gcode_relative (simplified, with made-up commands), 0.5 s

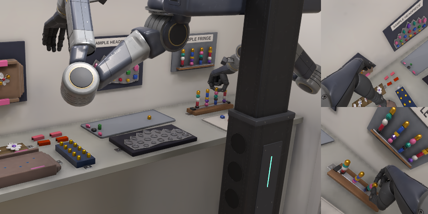R 456 -351 900, 4 1 -100, 99 14 4, 3, tips 17 33 106, 18 59 108, 7 43 67, -9 40 60, -21 40 54. L 355 401 1149, 0 0 -100, -100 0 0, 96, tips 15 12 123, 21 -106 124, 4 -106 125, -13 -107 122, -28 -104 102. Base. Camera -941 947 1434, 77 -55 -31, -57 -82 6

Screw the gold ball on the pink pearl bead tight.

T1 G91 G1 X-2.2 Y-0.4 Z0.8 A0.0 B-0.2 C-55.7 S0.0
T1 M100 (middle) 0.0 1.1 -3.2
T1 M100 (ring) -0.9 0.4 -1.8
T1 M100 (little) -0.8 1.6 -3.2
T2 G91 G1 X0.2 Y0.4 Z-0.2
